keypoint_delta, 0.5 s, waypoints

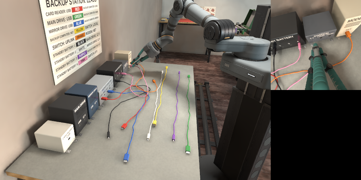R -8 469 1332, -72 67 17, -13 -37 92, 13. Base. Camera 552, 1 45 89, 100 -1 0

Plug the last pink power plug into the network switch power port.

R496502501498494514502504490 B500500500
